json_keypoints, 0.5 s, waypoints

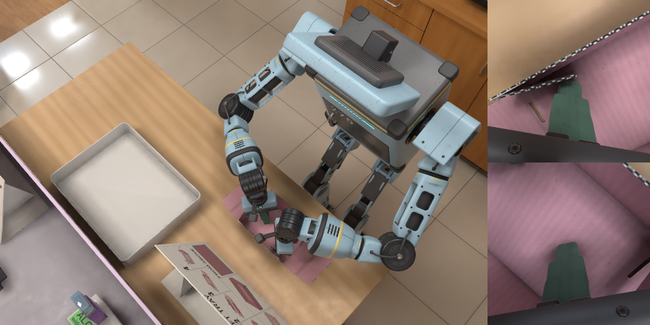R 458 -39 16, -1 31 -95, 78 -59 -20, 0. L 499 58 20, 10 -11 -99, -66 -75 1, 0. Base. Camera 916 399 1519, -32 -38 -87, -72 69 -3
{"right": {"points": [458.6, -75.9, 129.6, 450.1, -32.6, 17.6, 465.7, -44.4, 13.6]}, "left": {"points": [486.9, 70.4, 138.6, 492.5, 50.2, 20.0, 505.7, 65.3, 19.7]}, "base": [0.0, 0.0, 0.000]}

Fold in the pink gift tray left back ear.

{"right": {"points": [459.3, -74.9, 116.7, 451.0, -31.7, 4.7, 466.5, -43.6, 0.7]}, "left": {"points": [482.9, 70.9, 157.3, 490.6, 53.7, 38.4, 505.0, 68.2, 39.0]}, "base": [0.1, -0.1, 0.000]}
